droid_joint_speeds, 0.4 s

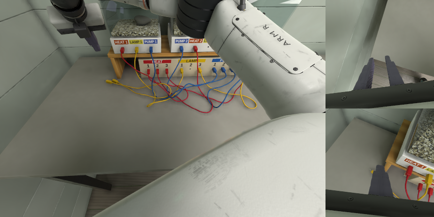R joints 109 -1 -98 51 77 -77 61, 699 -18 205, 60 -8 -80, -13 -99 0, 0. L joints 149 79 -118 118 99 -94 37, 416 380 215, 38 0 -93, 0 -100 0, 30. Torso joints 389. Base. Head -27 51. Camera 137 -34 416, 56 -29 -78, -45 -89 0

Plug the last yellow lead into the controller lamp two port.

[-0.36, -0.10, -0.11, -0.15, -0.30, 0.55, -0.13, 1.00, 0.00, 0.00, 0.00, 0.00, 0.00, 0.00, 0.00, 0.76, 0.000, 0.000, 0.000, 0.000, 0.00, 0.00]
